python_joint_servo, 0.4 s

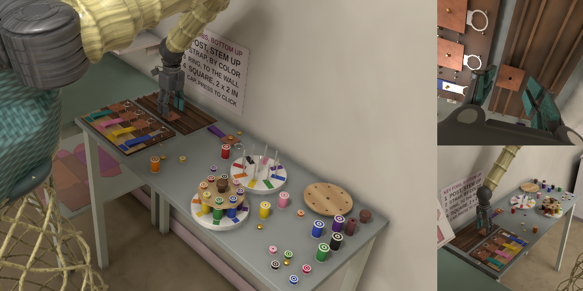R joints 99 4 41 87 107 43 -9, 726 69 50, 0 0 -100, 99 -16 0, 63. Torso joints 846. Base. Camera -363 -900 905, 68 46 -57, 60 -79 7
arm.servo_j([1.727, 0.072, 0.709, 1.520, 1.861, 0.753, -0.162])
arm.gripper.move(0.063)
torso.move(0.846)
base.move(0.000, 0.000, 0.000)

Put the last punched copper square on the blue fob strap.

arm.servo_j([1.693, 0.063, 0.699, 1.494, 1.846, 0.739, -0.161])
